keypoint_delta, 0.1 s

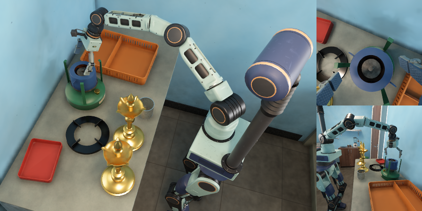R -256 1160 1044, -35 92 -16, -44 -1 90, 137. Base. Camera 1417, 8 81 58, 99 -10 0

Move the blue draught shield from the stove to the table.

R500501500500500500500500500
